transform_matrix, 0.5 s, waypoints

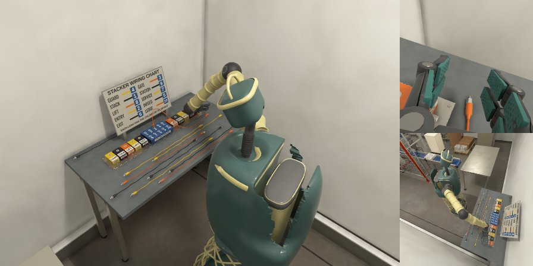R 747 -780 953, 6 -92 -39, -100 -2 -9, 60. Base. Camera -263 829 2212, 42 -65 -63, -83 -55 1
matrix: -0.077 -0.995 0.058 0.747 -0.390 -0.023 -0.921 -0.780 0.918 -0.093 -0.386 0.953; gripper: 0.060
base: 0.000 0.000 0.000

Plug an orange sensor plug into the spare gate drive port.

matrix: 0.028 -0.998 0.052 0.741 -0.362 -0.059 -0.930 -0.793 0.932 0.007 -0.363 0.941
